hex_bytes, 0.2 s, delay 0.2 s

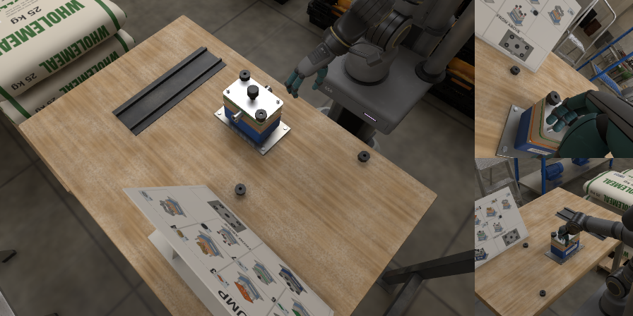R 147 580 467, -1 100 0, -94 -1 -33, 40, tips 13 13 104, 20 65 105, 6 65 105. Base. Camera 1603, -2 90 44, 100 2 0

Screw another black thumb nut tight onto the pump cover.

9716688E28057E9909802800800800800800800800800800800800800
